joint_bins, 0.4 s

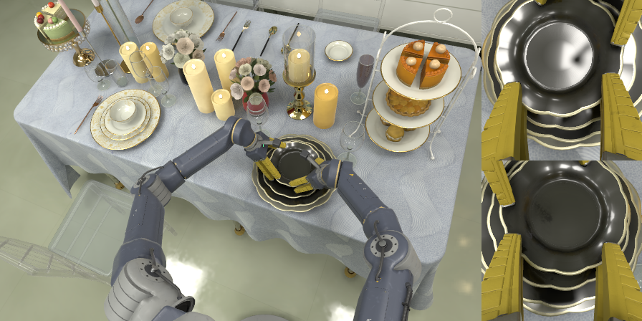R joints 79 -14 -126 47 -56 35 -52, 647 265 48, 6 56 -83, 99 -13 -1, 103. L joints 30 47 -30 83 -126 82 -74, 627 375 49, 28 -48 -83, -87 -50 0, 102. Camera 166 -79 1278, 27 41 -87, 66 -74 -14

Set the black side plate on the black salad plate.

125 131 133 131 113 129 136 252 125 129 129 127 129 126 126 255
